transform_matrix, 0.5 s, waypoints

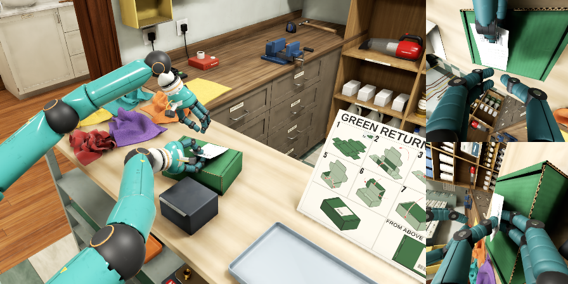R 714 221 965, 85 35 -40, -22 -44 -87, 0, tips 0 -6 145, 12 11 146, -12 5 146. L 746 280 1018, 43 -15 -89, -49 79 -37, 10, tips 0 15 146, 12 -13 146, -12 -12 147. Base. Camera 377 -540 1555, 38 75 -55, 89 -46 -2
right matrix: 0.482 -0.222 0.848 0.714 -0.825 -0.442 0.353 0.221 0.296 -0.869 -0.396 0.965; gripper: 0.000; thumb: 0.000 -0.006 0.145; index: 0.012 0.011 0.146; middle: -0.012 0.005 0.146
left matrix: -0.761 -0.489 0.425 0.746 -0.593 0.791 -0.152 0.280 -0.262 -0.368 -0.892 1.018; gripper: 0.010; thumb: 0.000 0.015 0.146; index: 0.012 -0.013 0.146; middle: -0.012 -0.012 0.147
base: 0.000 0.000 0.000

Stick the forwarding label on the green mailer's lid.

right matrix: 0.469 -0.250 0.847 0.705 -0.849 -0.392 0.354 0.227 0.243 -0.885 -0.397 0.965; thumb: 0.000 0.000 0.143; index: 0.012 0.007 0.145; middle: -0.012 -0.001 0.143
left matrix: -0.761 -0.489 0.426 0.746 -0.593 0.791 -0.152 0.281 -0.263 -0.368 -0.892 1.018; index: 0.012 -0.013 0.147; middle: -0.012 -0.014 0.147
